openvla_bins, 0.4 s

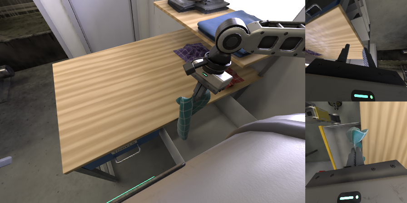R 155 -17 453, -11 64 76, -56 -67 48, 3. L -425 161 350, 7 1 100, -99 -11 7, 40. Base. Head -26 54. Camera 1345, 0 -58 -81

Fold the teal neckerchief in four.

115 121 157 130 132 125 0 128 128 128 128 128 128 92 128 128 128 128 128
